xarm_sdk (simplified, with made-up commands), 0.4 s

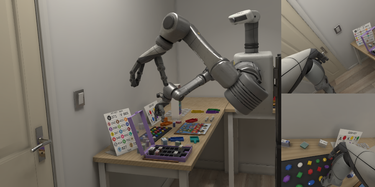R 661 -354 86, 3 20 -98, 72 -68 -12, 44, tips 12 9 134, 16 93 135, 7 47 80, -11 43 71. L 394 514 455, 0 0 -100, -100 0 0, 104, tips 9 10 133, 25 -112 135, 7 -113 135, -11 -113 131. Base. Camera -14 1653 609, 36 -92 -16, -93 -36 -6
right.set_servo_cartesian([660.7, -354.5, 86.0, -173.1, -9.3, 45.3])
right.set_gripper_position(363)
right.move_thumb(11.8, 9.3, 134.0)
right.move_index(16.4, 92.5, 135.4)
right.move_middle(6.6, 47.2, 80.5)
right.move_ring(-10.7, 43.4, 71.0)
left.set_servo_cartesian([393.8, 514.3, 455.3, 179.9, -0.1, -90.0])
left.set_gripper_position(850)
left.move_thumb(8.8, 9.9, 133.1)
left.move_index(24.9, -112.4, 134.9)
left.move_middle(6.5, -112.6, 135.3)
left.move_ring(-11.4, -113.3, 131.3)
base.move(0.0, 0.0, 0.0)

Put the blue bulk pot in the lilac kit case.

right.set_servo_cartesian([660.9, -357.2, 84.5, -173.0, -9.3, 45.3])
right.set_gripper_position(364)
right.move_thumb(12.2, 9.1, 134.0)
right.move_index(16.5, 92.6, 135.4)
right.move_middle(6.4, 47.5, 80.3)
right.move_ring(-10.8, 43.3, 71.1)
left.set_servo_cartesian([394.3, 510.6, 456.6, 179.9, 0.1, -90.0])
base.move(-4.9, 16.9, 0.0)
